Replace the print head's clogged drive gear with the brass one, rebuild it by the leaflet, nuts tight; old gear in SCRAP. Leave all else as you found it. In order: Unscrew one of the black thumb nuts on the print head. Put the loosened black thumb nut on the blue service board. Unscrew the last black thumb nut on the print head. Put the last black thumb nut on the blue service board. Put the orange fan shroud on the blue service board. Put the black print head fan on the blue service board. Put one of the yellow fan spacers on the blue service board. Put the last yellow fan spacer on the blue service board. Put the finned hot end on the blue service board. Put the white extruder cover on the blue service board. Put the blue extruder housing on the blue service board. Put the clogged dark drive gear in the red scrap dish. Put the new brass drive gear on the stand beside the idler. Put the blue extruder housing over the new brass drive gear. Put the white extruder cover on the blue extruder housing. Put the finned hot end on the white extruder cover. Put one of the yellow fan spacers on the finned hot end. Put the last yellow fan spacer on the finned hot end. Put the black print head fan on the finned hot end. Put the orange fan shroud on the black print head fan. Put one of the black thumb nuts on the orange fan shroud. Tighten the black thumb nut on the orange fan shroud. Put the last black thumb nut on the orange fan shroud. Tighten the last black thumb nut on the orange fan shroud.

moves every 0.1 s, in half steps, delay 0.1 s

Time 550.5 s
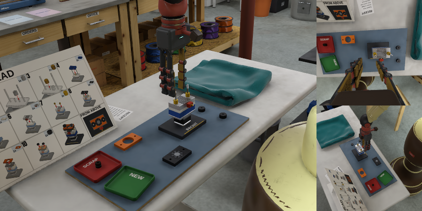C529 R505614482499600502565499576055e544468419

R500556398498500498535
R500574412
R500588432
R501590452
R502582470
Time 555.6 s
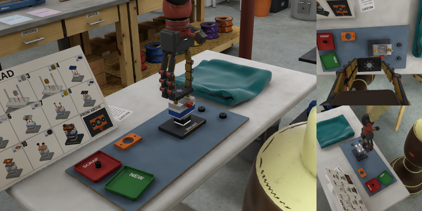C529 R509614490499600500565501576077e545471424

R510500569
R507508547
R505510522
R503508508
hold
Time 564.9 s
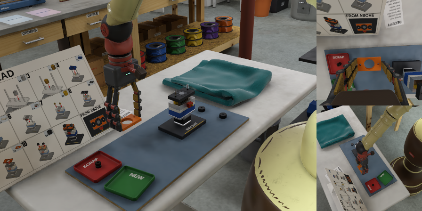C529 R469631481499600501565500576077e521486426

R558414528
R576428535
R586444541
R593462546
R595474548
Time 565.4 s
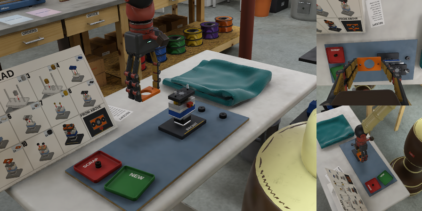C529 R489614490499600500565500576077e535475425

R593486544
R586494541
R570504534
R553510525
R533512514
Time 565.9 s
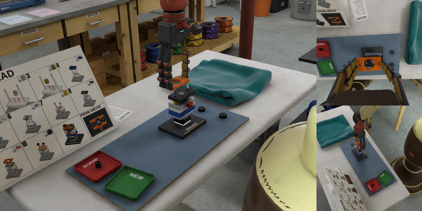C529 R509614500499600500565500576077e544475430

R516510505
R506506500
hold
hold
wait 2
R500496496
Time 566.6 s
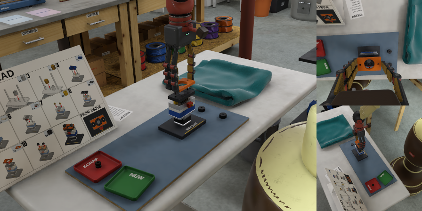C529 R511616501500600501565500576077e545476431

R500496494
hold
hold
R500496498
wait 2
R500500498
R500502498
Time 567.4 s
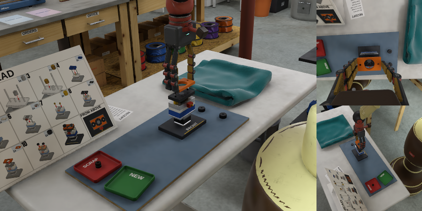C529 R511617501500600501565500576077e545476431

R500504498
R500502498
R500504498
R500504498
hold
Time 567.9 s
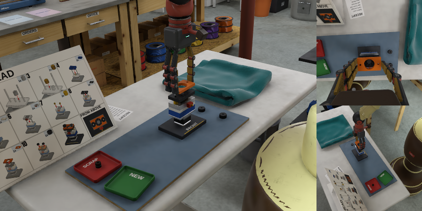C529 R511619501500600500565500576077e544477432

hold
hold
R500508496
R500520496
R500520496
R500510498
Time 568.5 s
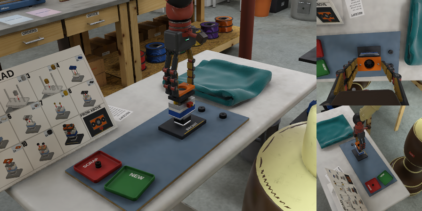C529 R511622501500600500565500576077e544479434

hold
hold
R502498498500500502513
hold
hold
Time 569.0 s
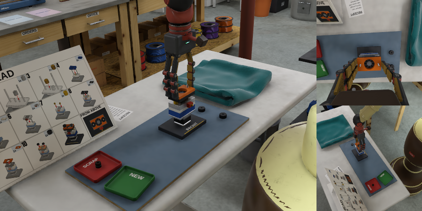C529 R511623501499600501565500576077e544479434

hold
hold
hold
R500496496
hold
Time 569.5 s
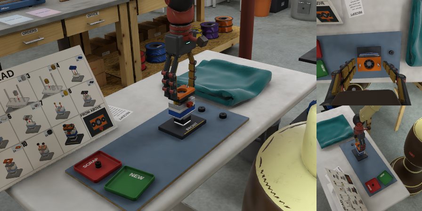C529 R511623501499600500565500576090e544479434

R500490496
R500476498
R500464498
R502460498
R502468496
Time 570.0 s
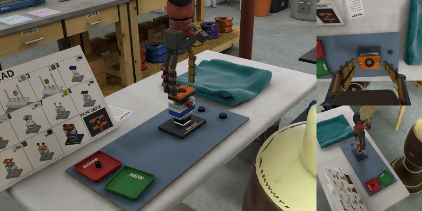C529 R511617501499600501565500576090e545476432

R500482498
hold
hold
hold
R506486502500488498460
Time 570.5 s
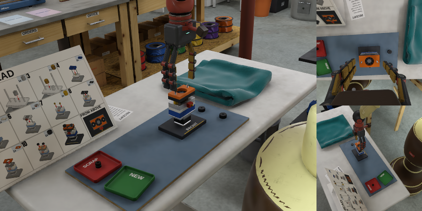C529 R510616501499600500565500576090e545475431

R513476513502470498460
R526474534502442500460
R539482551500416500500
R544494559500400500460
R544508561500394500460
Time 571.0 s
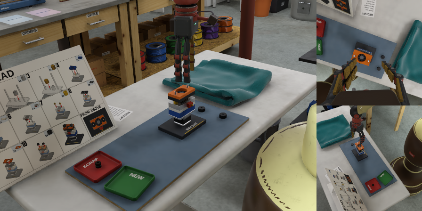C529 R518612511499600500513500599075e549476435

R546524563502398500460
R546540563502410500500
R537564550502444500500
R526584534502478500500
R513592513
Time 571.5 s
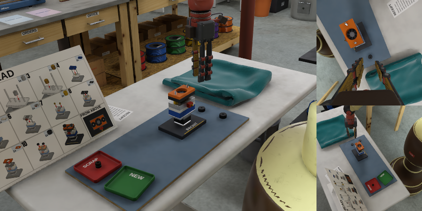C529 R528626526499600499452500588035e552489448

R504586500
R500572496
R500558496
R500538498
R500524498
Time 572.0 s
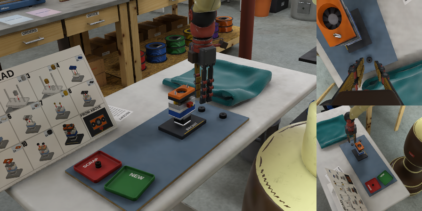C529 R529644527499600500452500588035e551501455

hold
hold
hold
hold
hold
R500508498
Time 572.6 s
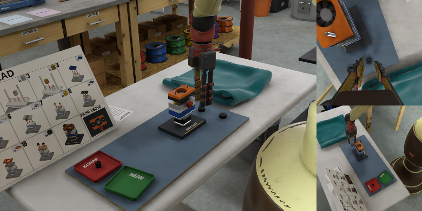C529 R529645527499600500452499588035e550501455

R498518496
R498526496
R500524498
R502518498
R500508498502500500500
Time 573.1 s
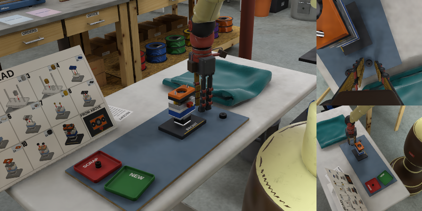C529 R528652526499600500452500588035e550506457

hold
hold
hold
hold
R502496498500500500483
hold
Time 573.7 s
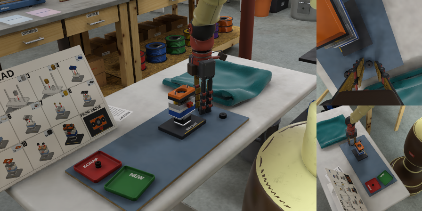C529 R528652526499600501452499588035e550506457

hold
R500496498
hold
hold
hold
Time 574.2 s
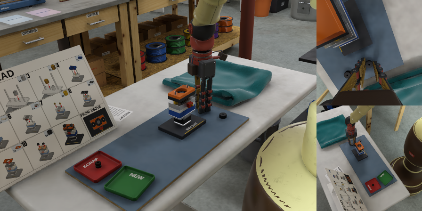C529 R528652527499600501452499588024e550506457

hold
R500496498500500500494
R500490498
R500482498
R500468496
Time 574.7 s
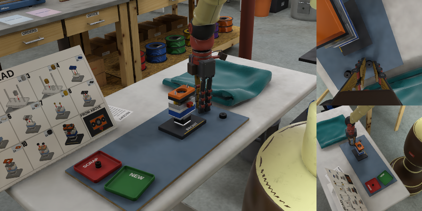C529 R528651527499600501452499588023e550505457

R500454496500498500500
R498428494500484500500
R497406490500466498500
R491390483500450498500
R484388471498442500500
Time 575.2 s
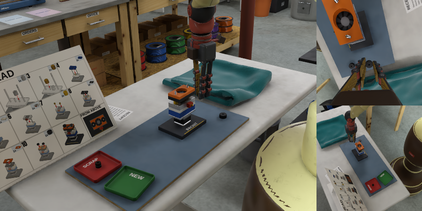C529 R527632525500600502435499576023e551492449

R471394458498434500500
R461402445498430500500
R450420429498428498500
R443438420498430500500
R439468414498436500500
